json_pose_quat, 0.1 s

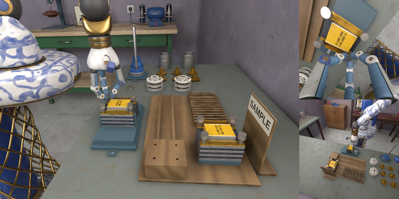R 358 -50 91, 0 1 -100, -100 0 0, 9, tips 0 -13 145, 12 5 145, -9 7 145. Base. Camera 541 -579 355, -9 88 -47, 100 8 -3
{"arm": {"position": [0.358, -0.050, 0.091], "rotation": [0.001, -0.706, 0.708, 0.004], "gripper": 0.009, "thumb": [0.000, -0.013, 0.145], "index": [0.012, 0.005, 0.145], "middle": [-0.009, 0.007, 0.145]}, "base": [0.000, 0.000, 0.000]}

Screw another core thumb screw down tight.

{"arm": {"position": [0.358, -0.051, 0.093], "rotation": [0.003, -0.688, 0.726, 0.003], "gripper": 0.017, "thumb": [0.000, 0.010, 0.131], "index": [-0.018, -0.009, 0.122], "middle": [0.016, -0.012, 0.122]}}
